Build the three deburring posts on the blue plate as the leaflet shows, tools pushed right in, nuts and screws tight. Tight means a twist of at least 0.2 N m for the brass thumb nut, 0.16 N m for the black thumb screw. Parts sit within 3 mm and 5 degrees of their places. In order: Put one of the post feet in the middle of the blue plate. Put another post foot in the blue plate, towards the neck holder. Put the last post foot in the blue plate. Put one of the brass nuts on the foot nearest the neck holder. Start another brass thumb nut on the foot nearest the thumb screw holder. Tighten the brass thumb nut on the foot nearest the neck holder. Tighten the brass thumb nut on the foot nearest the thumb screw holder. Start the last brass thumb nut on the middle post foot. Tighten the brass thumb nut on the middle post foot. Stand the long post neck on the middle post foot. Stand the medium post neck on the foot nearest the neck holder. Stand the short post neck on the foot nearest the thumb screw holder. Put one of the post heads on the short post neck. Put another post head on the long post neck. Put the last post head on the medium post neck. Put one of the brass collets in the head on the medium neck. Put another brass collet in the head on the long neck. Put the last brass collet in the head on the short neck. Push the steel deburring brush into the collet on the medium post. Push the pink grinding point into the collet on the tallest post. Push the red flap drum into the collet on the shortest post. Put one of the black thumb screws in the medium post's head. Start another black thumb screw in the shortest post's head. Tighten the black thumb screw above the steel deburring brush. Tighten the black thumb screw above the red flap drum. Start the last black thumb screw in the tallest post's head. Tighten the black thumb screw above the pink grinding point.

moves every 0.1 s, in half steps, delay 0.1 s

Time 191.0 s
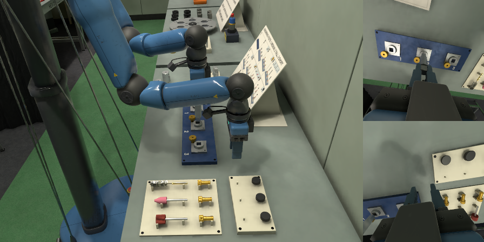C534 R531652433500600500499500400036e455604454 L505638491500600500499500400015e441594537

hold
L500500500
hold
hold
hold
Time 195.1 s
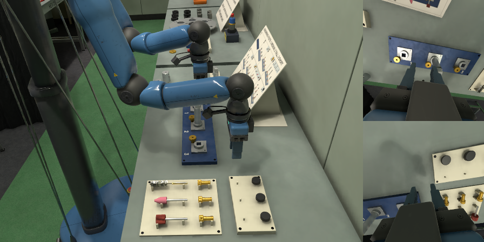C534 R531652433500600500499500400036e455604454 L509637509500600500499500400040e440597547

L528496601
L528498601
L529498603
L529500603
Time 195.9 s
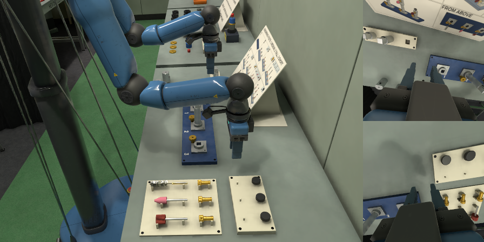C534 R531652433500600500499500400036e455604454 L522637555500600500499500400040e445597563

L528518599
L528524595
L525528586
L515530561
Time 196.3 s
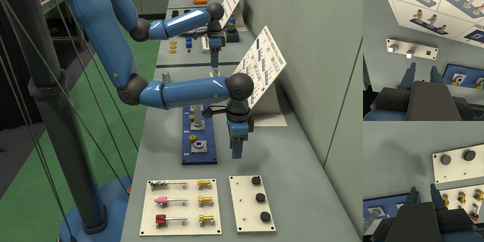C534 R531652433500600500499500400036e455604454 L529642576500600500499500400040e450594570

L508528533
L504520514
L502510502
L500506498
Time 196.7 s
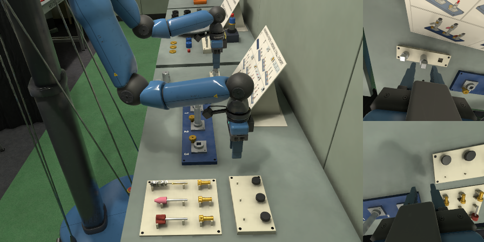C534 R531652433500600500499500400036e455604454 L531648583500600500499500400040e451593572

hold
hold
L500500500
hold
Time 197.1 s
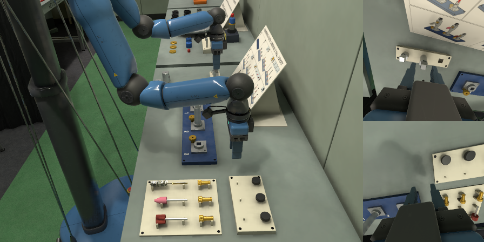C534 R531652433500600500499500400036e455604454 L531648583500600500499500400040e451593572

hold
L500510500
L500522500
L500526500
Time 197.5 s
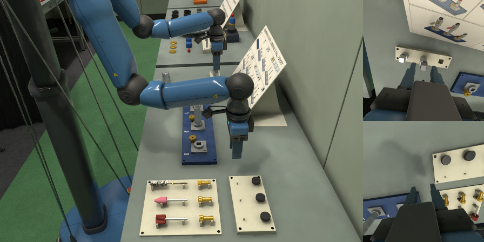C534 R531652433500600500499500400036e455604454 L531651583500600500499500400040e451593572

L500524500
hold
L500502500
hold
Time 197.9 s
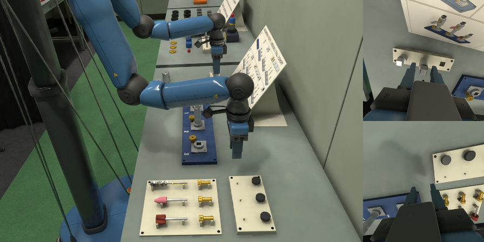C534 R531652433500600500499500400036e455604454 L531654583500600500499500400040e451593572

hold
L500500500500500500460
hold
hold
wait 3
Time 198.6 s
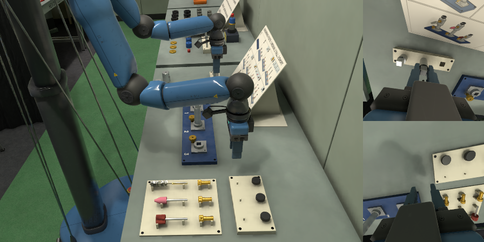C534 R531652433500600500499500400036e455604454 L531654583500600500499500400016e451593572

hold
hold
L498492498
L498478498
L500464496
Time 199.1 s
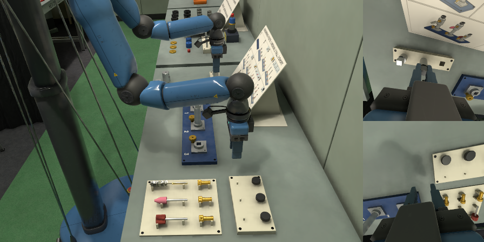C534 R531652433500600500499500400036e455604454 L531652583500600500499500400015e451593572

L497454490
L489452473
L478456448
L469464427
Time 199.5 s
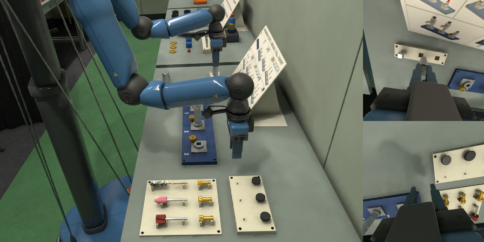C534 R531652433500600500499500400036e455604454 L528642577500600500499500400015e449595569

L464474416
L461482410
L463490410
L463496410
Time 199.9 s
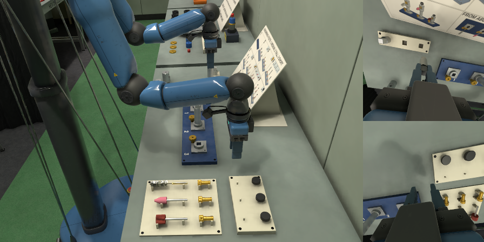C534 R531652433500600500499500400036e455604454 L519638555500600500499500400015e442598563

L463498410
L463500410
L461504410
L463508414
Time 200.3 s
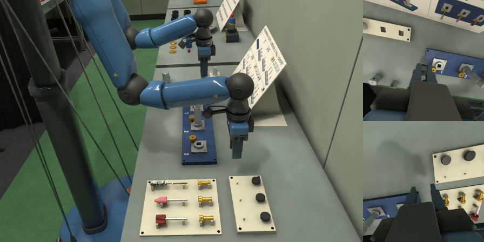C534 R531652433500600500499500400036e455604454 L512638537500600500499500400015e437600557

L466512420
L474516437
L483522462
L492522483
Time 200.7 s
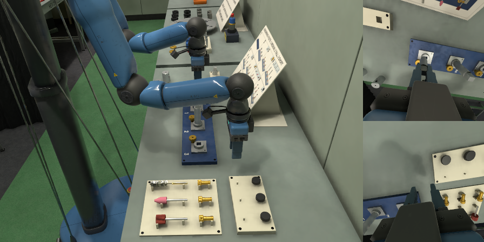C534 R531652433500600500499500400036e455604454 L505643523500600500499500400015e433601553

L498514496
L500506500
L500504500
L500502500
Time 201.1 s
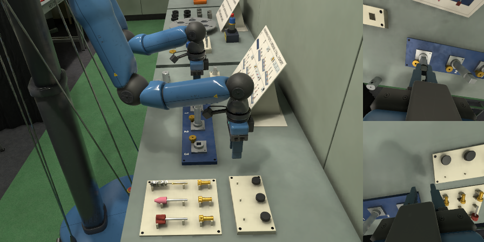C534 R531652433500600500499500400036e455604454 L505644523500600500499500400015e433601553

hold
hold
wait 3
L496500500
L494502503
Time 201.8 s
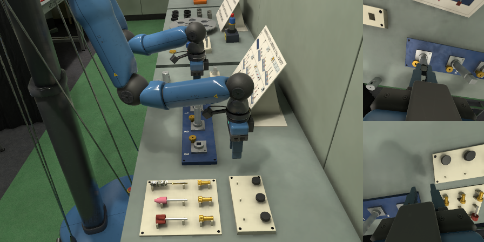C534 R531652433500600500499500400036e455604454 L505645523500600500499500400015e433601553

L494502503
L498502500
L500504500
L500504500
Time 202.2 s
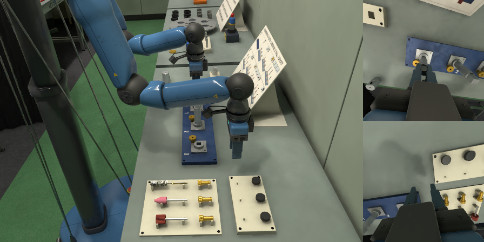C534 R531652433500600500499500400036e455604454 L505646523500600500499500400015e432602553

L500504500
L500504500
hold
L500500500
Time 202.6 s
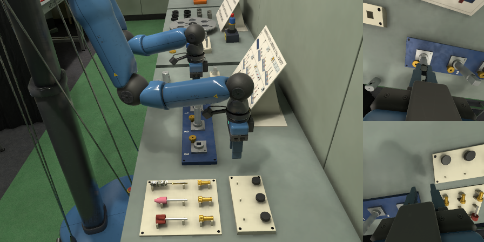C534 R531652433500600500499500400036e455604454 L505646523500600500499500400015e432602553

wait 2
L498508500
L498516500
L500518500
L500516500
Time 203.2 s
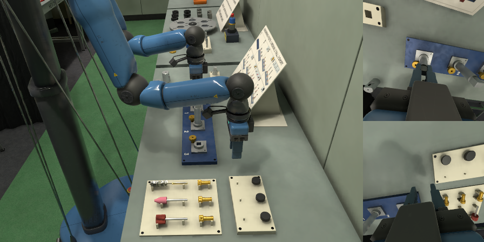C534 R531652433500600500499500400036e455604454 L505649523500600500499500400015e431602554

L500510500
hold
hold
L500502500500500500525
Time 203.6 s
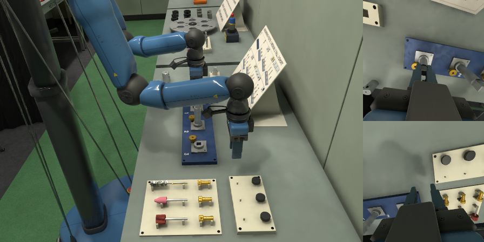C534 R531652433500600500499500400036e455604454 L505651523500600500499500400015e431602554

hold
hold
hold
hold
hold
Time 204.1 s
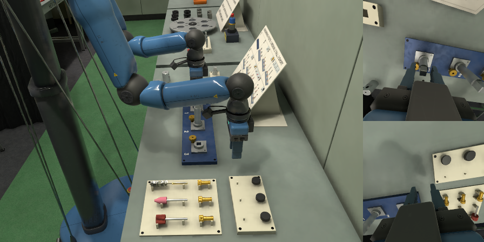C534 R531652433500600500499500400036e455604454 L505651523500600500499500400040e431602554

L498490500
L498478500
L502472504
L505474511
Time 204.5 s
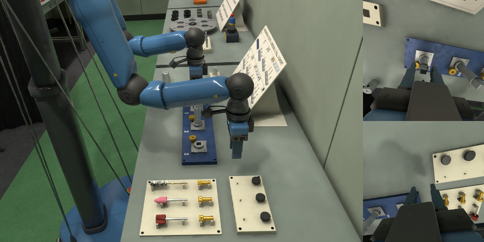C534 R531652433500600500499500400036e455604454 L505648523500600500499500400040e432602554

L512478531
L519486556
L526490577
L529492591
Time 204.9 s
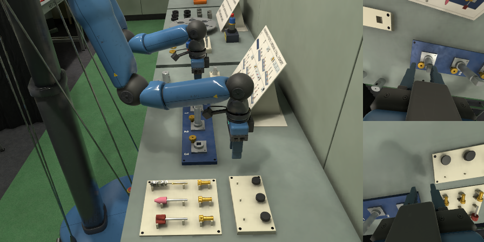C534 R531652433500600500499500400036e455604454 L508644532500600500499500400040e433602557

L532492599
L532494599
L534496597
L534500597
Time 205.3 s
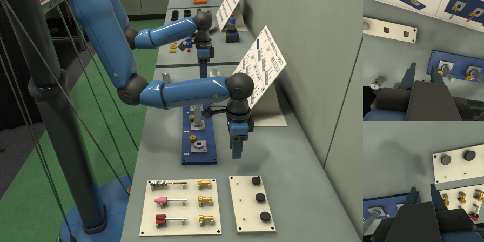C534 R531652433500600500499500400036e455604454 L515642554500600500499500400040e438600563

L532502597
L534504599
L534508599
L532514597
